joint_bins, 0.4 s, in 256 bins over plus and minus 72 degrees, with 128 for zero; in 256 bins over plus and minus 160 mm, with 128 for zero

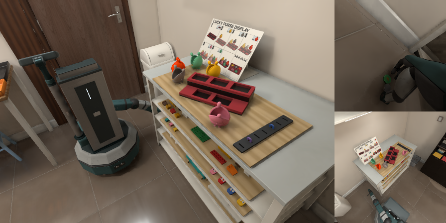R joints 103 93 44 6 0, -81 -703 3, 0 1 -100, -22 -98 -1, 22, tips 17 21 106, 17 73 107, 6 43 74. Torso joints 21. Base. Camera -1354 72 1440, 68 -37 -63, -54 -84 -9

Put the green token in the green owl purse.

128 131 125 129 128 57 128 129 128 128 128 129 128 128 128 128 128 128 128
